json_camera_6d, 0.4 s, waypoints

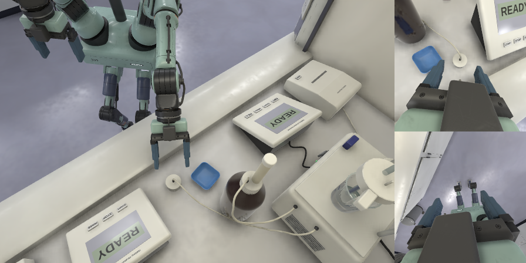R -387 -222 709, -4 52 85, -99 -12 2, 94. L -71 88 694, 4 96 26, -99 6 -8, 74. Camera 709, 4 -52 -85
{"right": {"position": [-0.387, -0.222, 0.709], "rotation": [-0.109, 0.847, -0.520, -0.993, -0.115, 0.021], "gripper": 0.094}, "left": {"position": [-0.071, 0.088, 0.694], "rotation": [0.096, 0.256, -0.962, -0.995, 0.063, -0.083], "gripper": 0.074}}

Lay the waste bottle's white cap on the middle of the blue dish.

{"right": {"position": [-0.387, -0.222, 0.709], "rotation": [-0.109, 0.847, -0.520, -0.993, -0.115, 0.021], "gripper": 0.094}, "left": {"position": [-0.068, 0.140, 0.707], "rotation": [0.100, 0.253, -0.962, -0.994, 0.061, -0.087], "gripper": 0.064}}
